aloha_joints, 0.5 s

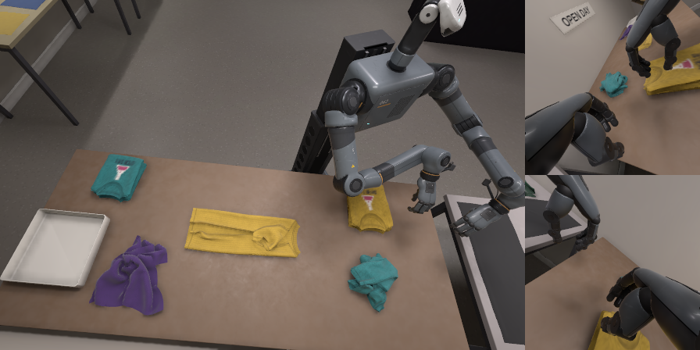R joints 47 15 -74 108 14 -115 111, 453 69 164, 0 0 -100, 89 -46 0, 28, tips 17 24 124, 25 69 125, 6 69 125, -15 69 121. L joints 34 45 -27 93 82 -75 -46, 590 175 166, 0 -2 -100, -22 98 -2, 29, tips 17 -24 123, 26 -69 125, 6 -69 124, -15 -69 121. Torso joints 741. Base. Camera 548 -756 1085, -43 25 -87, 39 92 7
[0.588, 0.781, -0.473, 1.630, 1.436, -1.315, -0.797, 0.30, 0.017, -0.024, 0.123, 0.026, -0.069, 0.125, 0.006, -0.069, 0.124, -0.015, -0.069, 0.121, 0.817, 0.257, -1.291, 1.876, 0.241, -2.003, 1.936, 0.29, 0.017, 0.024, 0.124, 0.025, 0.069, 0.125, 0.006, 0.069, 0.125, -0.015, 0.069, 0.121, 0.741, 0.000, 0.000, 0.000]

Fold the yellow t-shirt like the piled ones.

[0.584, 0.784, -0.471, 1.638, 1.435, -1.314, -0.794, 0.30, 0.017, -0.024, 0.123, 0.025, -0.069, 0.125, 0.006, -0.069, 0.124, -0.015, -0.070, 0.121, 0.817, 0.259, -1.291, 1.882, 0.240, -2.006, 1.937, 0.29, 0.017, 0.024, 0.124, 0.026, 0.069, 0.125, 0.006, 0.069, 0.125, -0.015, 0.069, 0.121, 0.741, 0.009, -0.001, -0.326]
